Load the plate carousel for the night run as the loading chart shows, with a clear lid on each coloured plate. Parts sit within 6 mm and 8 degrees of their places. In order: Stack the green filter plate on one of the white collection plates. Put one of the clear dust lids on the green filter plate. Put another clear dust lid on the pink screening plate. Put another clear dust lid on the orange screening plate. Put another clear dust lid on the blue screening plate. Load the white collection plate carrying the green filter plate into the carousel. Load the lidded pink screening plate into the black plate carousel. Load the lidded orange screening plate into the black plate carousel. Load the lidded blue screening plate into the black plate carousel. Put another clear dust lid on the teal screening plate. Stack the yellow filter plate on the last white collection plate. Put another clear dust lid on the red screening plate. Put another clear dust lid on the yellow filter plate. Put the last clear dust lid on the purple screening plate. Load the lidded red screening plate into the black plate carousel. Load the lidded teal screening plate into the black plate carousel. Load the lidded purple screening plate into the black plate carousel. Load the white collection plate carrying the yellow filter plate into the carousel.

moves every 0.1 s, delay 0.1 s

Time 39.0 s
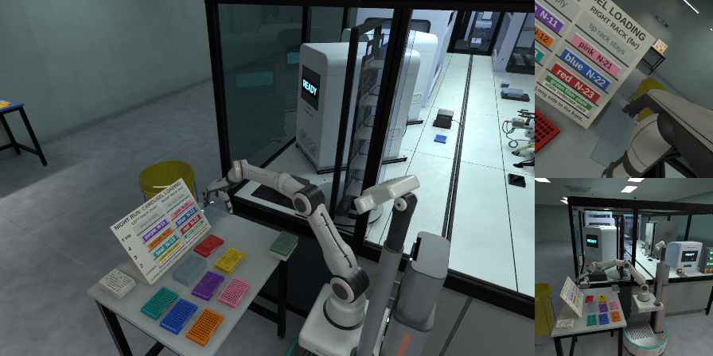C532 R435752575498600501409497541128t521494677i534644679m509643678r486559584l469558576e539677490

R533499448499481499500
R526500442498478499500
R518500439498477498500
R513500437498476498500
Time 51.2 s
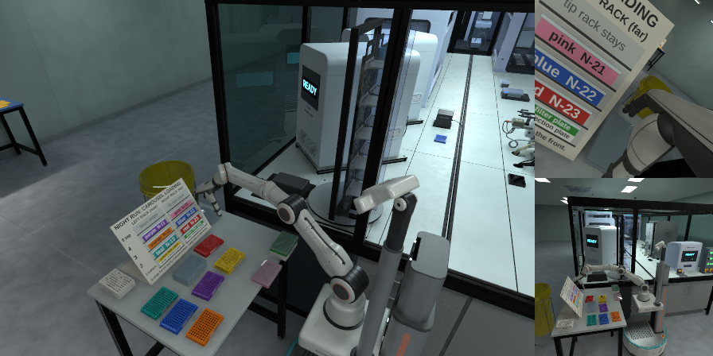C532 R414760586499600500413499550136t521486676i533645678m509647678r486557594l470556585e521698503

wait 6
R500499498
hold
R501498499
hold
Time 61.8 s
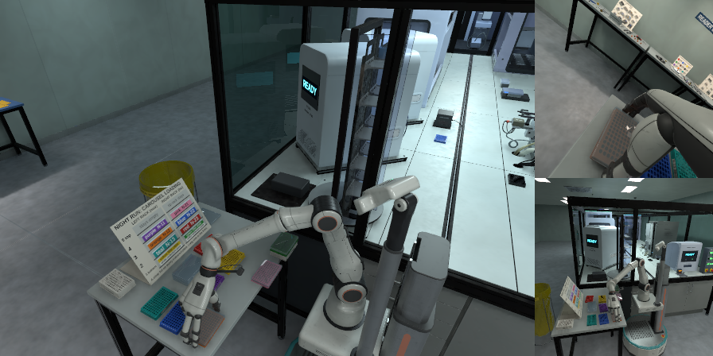C532 R439768425500600499454499411128t521494677i533643679m509643678r486559584l469558576e546665454

R527498517500501500500
R529499519
R529499520500501499500
R530499520500502499500
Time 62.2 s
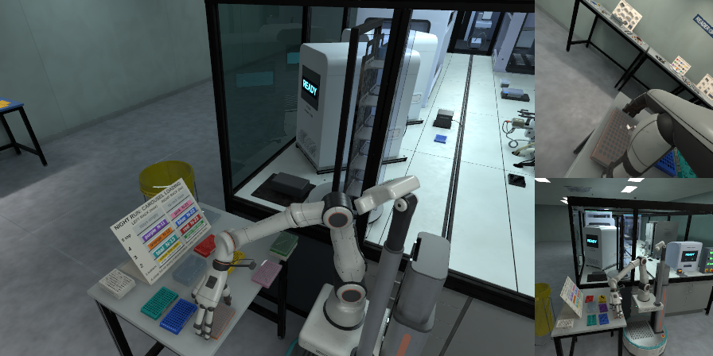C532 R451768434499600498452498412128t521494677i533643679m509643678r486559584l469558576e557662455

R530499520
R528499519501501499500
R527500518501501498500
R525500516
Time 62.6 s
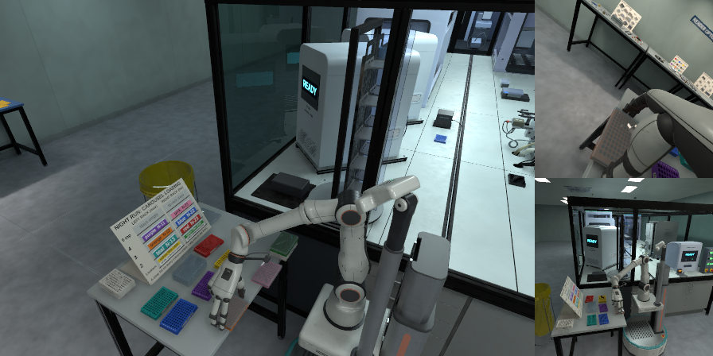C532 R462768441498600498450497413128t521494677i533643679m509643678r486559584l469558576e567661454

R521500514
R516499511
R512499509500500499500
R509500507
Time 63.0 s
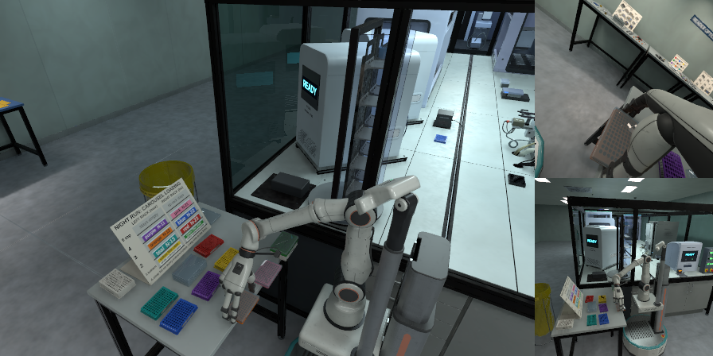C532 R470768447499600498450498413128t521494677i533643679m509643678r486559584l469558576e573661453

R507499505
hold
hold
hold
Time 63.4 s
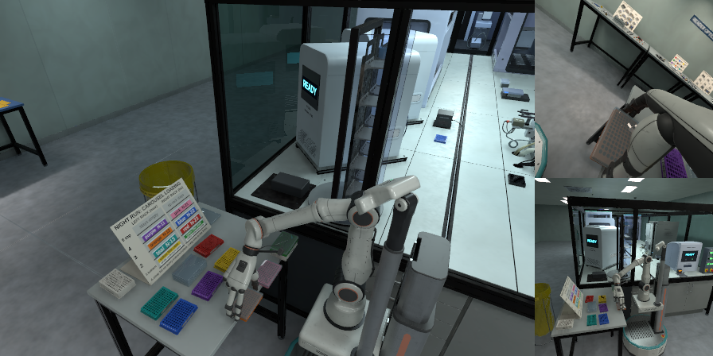C532 R472768448499600498450498413128t521494677i533643679m509643678r486559584l469558576e574660453

R501500501
Ri500499500
Rt500501500i500499500m500499500
R500499500t500499500i500501500m500501500
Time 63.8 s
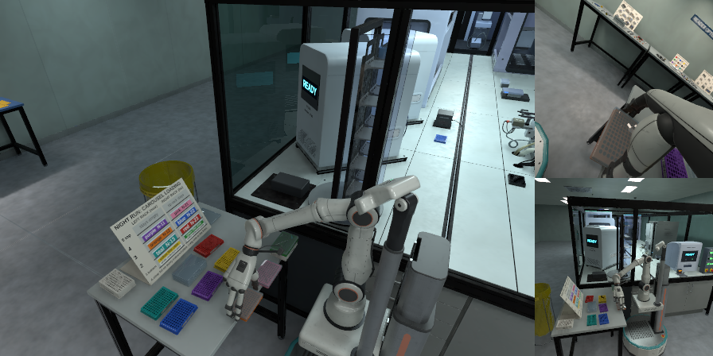C532 R472768448500600498450498413128t521494677i533643678m509643678r486559584l469558576e574660453

Rt500498500i500500501m500502500
Rt500498500i500502500m500502500
Rt500498500i500502499m500502500
Rt500497499m500502500r500499503l500499502
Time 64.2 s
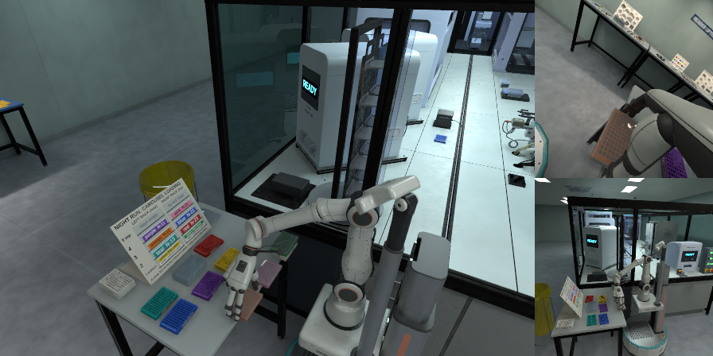C532 R472768448500600498450498413133t521491677i534645678m509645678r486559584l469558576e573660453

Rt500497499
Rl500499502
R501499501t500498500r500500503l501500502
R501497501l501500502
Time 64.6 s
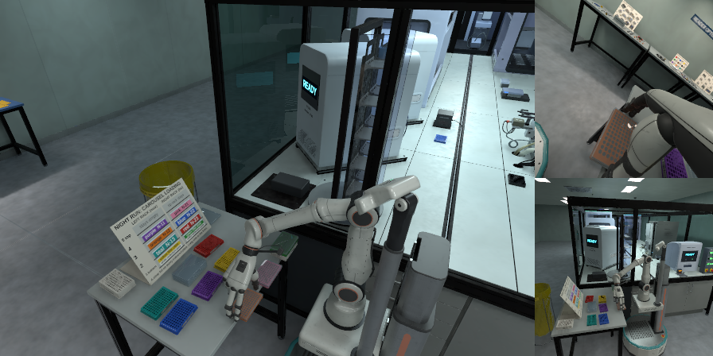C532 R472768448500600498450498413136t521488676i534646677m509646678r486558587l469557579e574660453

R501489500r500500503l501500502
R500480501500501500500t500499500m500501500r500500503l500500502
R499470509501503500500r500500503l500500502
R497465519500507500500r500500503l500500502
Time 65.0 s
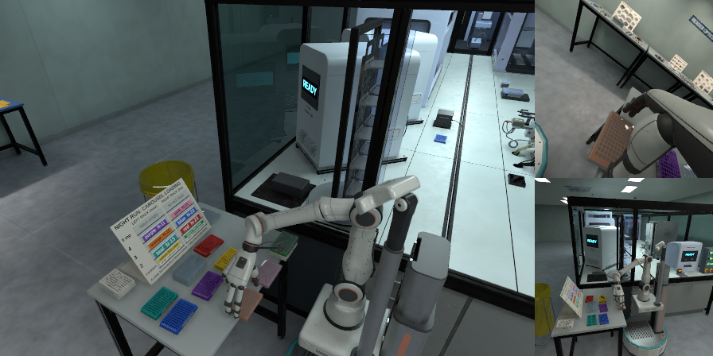C532 R472758451499600499447499415136t521486676i534646677m509647678r486558591l469557582e577661452

R494472536500513500500l501500502
R491485551500518499500r500499502
R489495558500521499500l501499501
R488499559501522499500l501499501
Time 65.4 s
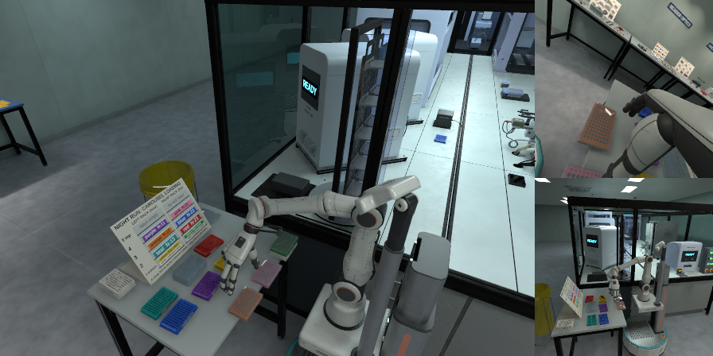C532 R468752470499600498429498430136t521486676i534646677m509647678r486557593l470556583e576661451

R489500559501521500500
R489501560501522500500l500500501
R489501560502522500500
R490500560502522500500
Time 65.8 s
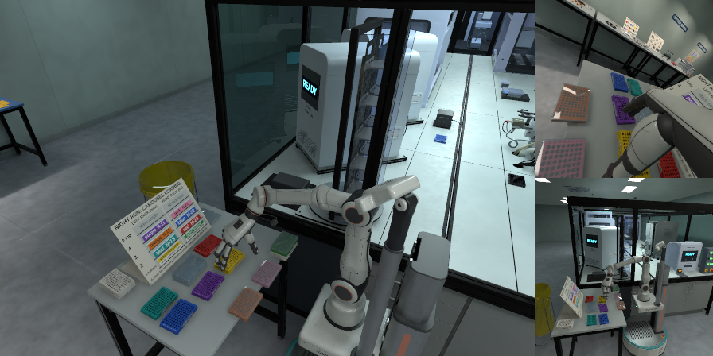C532 R463752495499600497410498457136t521486676i534646677m509647678r486557594l469556585e570661456

R491500561502522500500
R491500561503522500500
R491500560503522500500
R491500560502523501500
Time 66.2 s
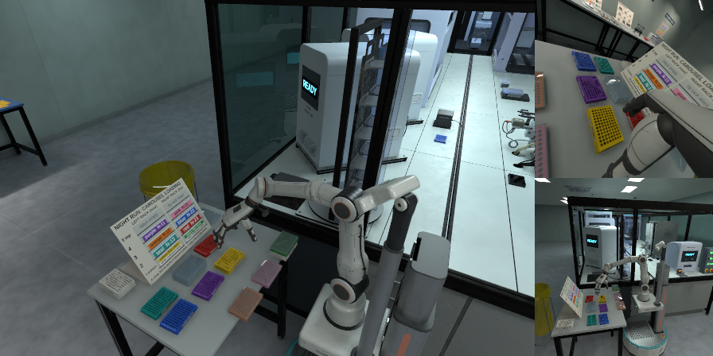C532 R458752522500600498401500489136t521486676i534646677m509647678r486557594l469556585e563662463

R489501559502522501500
R487500559503521500500
R483500559503520500500
R480500557503519501500
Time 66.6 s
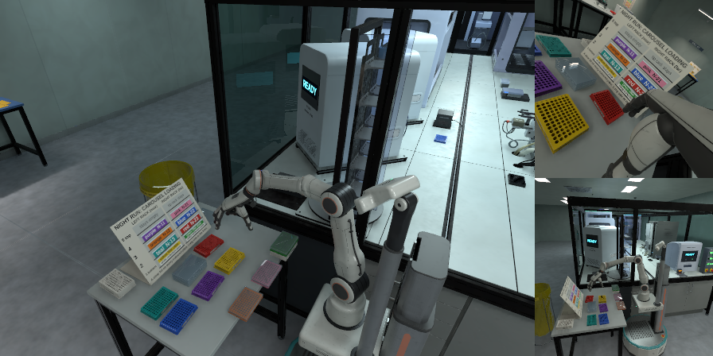C532 R451752551500600498403500524136t521486676i534646677m509647678r486557594l469556585e554665473

R475500555502518501500
R470500552502516501500
R464500548503513501500
R459500543503511501500
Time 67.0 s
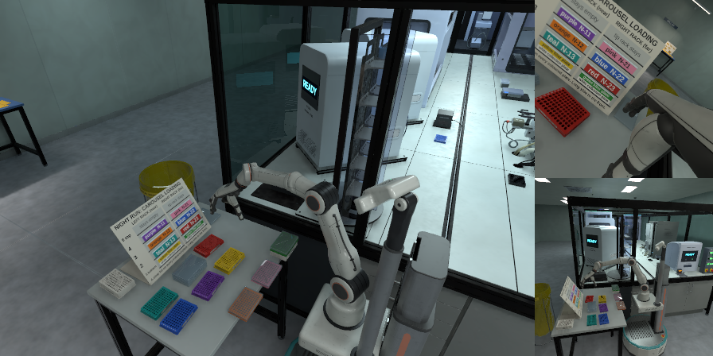C532 R436752573500600498411500545136t521486676i534646677m509647678r486557594l469556585e541674487

R457501536503508501500
R458504529502504501500
R463509521502502501500
R469515515
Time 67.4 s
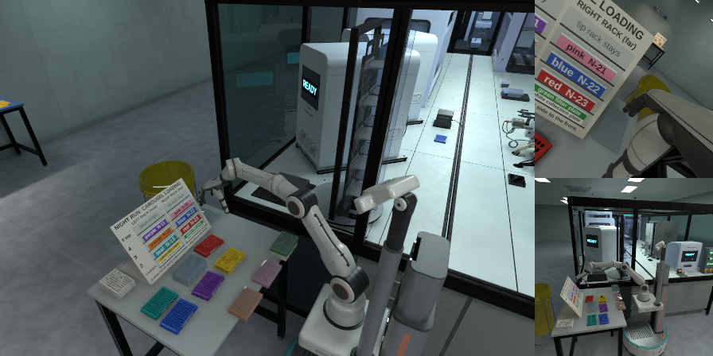C532 R421754583500600499414501551136t521486676i534646677m509647678r486557594l469556585e526691499

R478517508
R486518504
R493514502
R497509501
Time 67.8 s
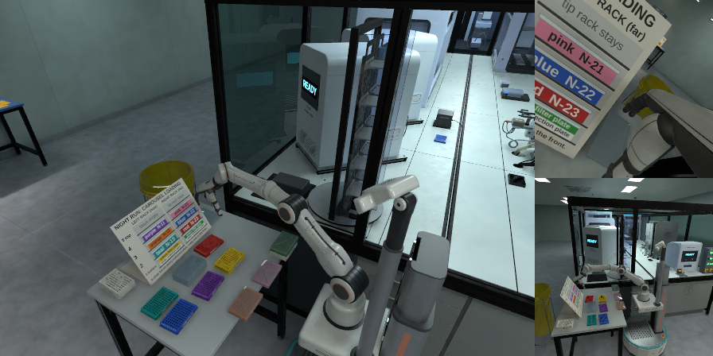C532 R414762586500600500414500551136t521486676i534646677m509647678r486557594l469556585e521699503

R499503500
hold
hold
hold
hold
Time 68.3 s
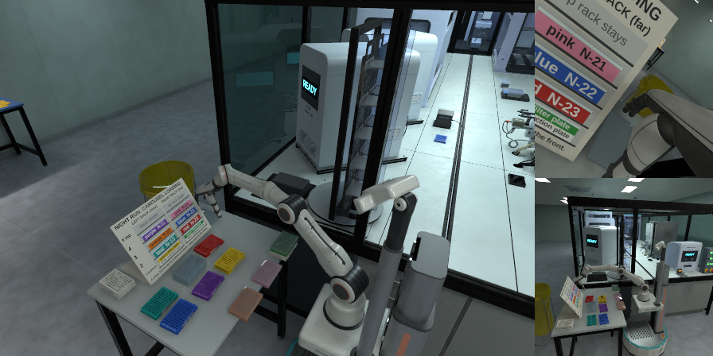C532 R413762586499600500414499551136t521486676i534646677m509647678r486557594l469556585e521699503

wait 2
R498505499
R495511499500499500500
R495515500
R498513500
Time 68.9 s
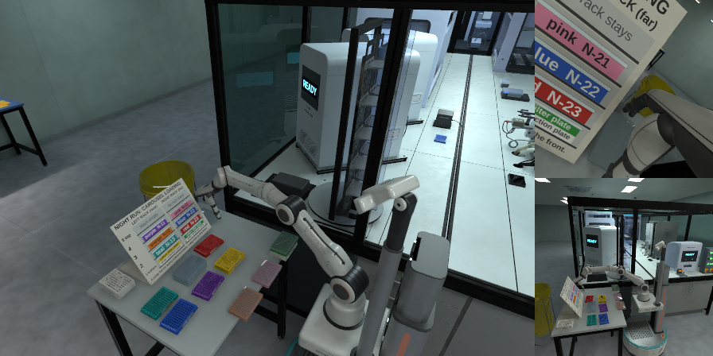C532 R412767586499600500413499550136t521486676i534646677m509647678r486557594l469556585e519701504

R500508499
R501504499
R501503499
R501503499500500500500
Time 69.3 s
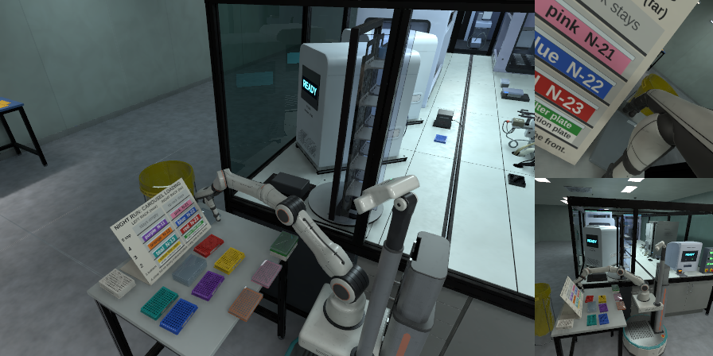C532 R411769586498600501413498550136t521486676i534646677m509647678r486557594l469556585e519701503

Rm499501500
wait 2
Rt501500500m500501501
R502501500t501505501i500495501m500497501
Rt500508501i500493501m500494501
Rm500490500
